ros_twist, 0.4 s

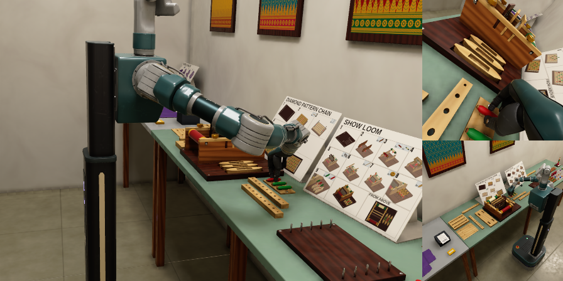R 523 -119 824, 1 0 -100, 3 100 0, 2, tips 15 35 125, 16 60 126, 6 44 74, -10 40 66, -22 39 60. Base. Camera -245 -1470 1348, 34 91 -25, 94 -34 5

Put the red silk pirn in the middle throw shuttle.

twist: {linear: {x: -0.004, y: 0.005, z: 0.045}, angular: {x: 0.00, y: 0.00, z: 0.00}}
gripper: {position: 0.000}
thumb: {thumb_x: 0.000, thumb_y: 0.015, thumb_z: -0.006}
index: {index_x: 0.002, index_y: -0.012, index_z: -0.006}
middle: {middle_x: 0.000, middle_y: 0.001, middle_z: -0.012}
ring: {ring_x: 0.000, ring_y: -0.001, ring_z: -0.011}
little: {little_x: 0.002, little_y: 0.000, little_z: -0.011}
cmd_vel: {linear: {x: 0.000, y: 0.000}, angular: {z: 0.000}}
